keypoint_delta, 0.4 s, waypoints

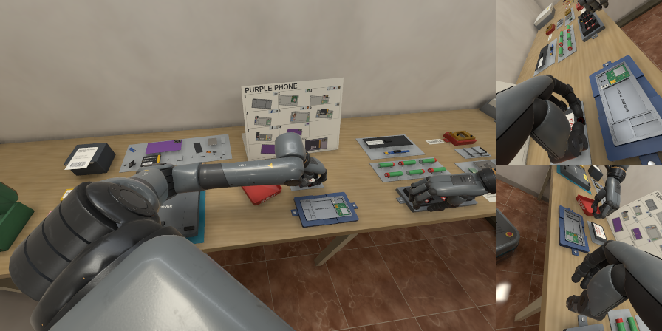R 531 506 279, 1 100 0, -93 1 38, 21, tips 17 28 124, 25 66 125, 6 66 125, -14 66 121. L 211 540 379, 0 100 -1, -93 0 -36, 0, tips 17 -36 107, 25 -59 108, 6 -44 65, -13 -42 58. Base. Head 36 49. Camera 606, 0 76 66, 100 0 0

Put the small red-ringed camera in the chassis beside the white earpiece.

R500500500500500500500500500t500501500i500500500r500500500 L582525475501500501501500501t500497499i500502498m500500500r500500500 B500500500 E500500
